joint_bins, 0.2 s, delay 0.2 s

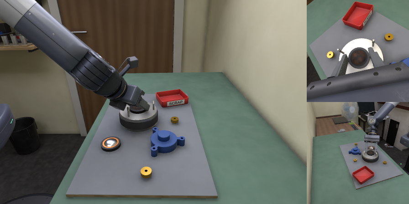R joints 23 46 88 66 44 67, 604 -73 73, 53 46 -71, 66 -75 1, 55. Torso joints 480. Camera 496 -612 365, 25 85 -46, 95 -30 -3

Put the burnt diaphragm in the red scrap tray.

128 125 128 125 130 133 122 128
